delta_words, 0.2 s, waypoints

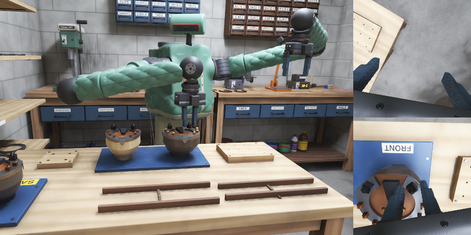R 55 250 933, 0 100 0, 92 0 40, 28. L 496 57 1062, 0 100 0, 90 0 43, 110. Base. Camera 1198, 1 24 97, 100 -2 0

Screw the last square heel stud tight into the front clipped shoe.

R up 1 away 1 ccw 13 L near 1 tipaway 0 B500500499
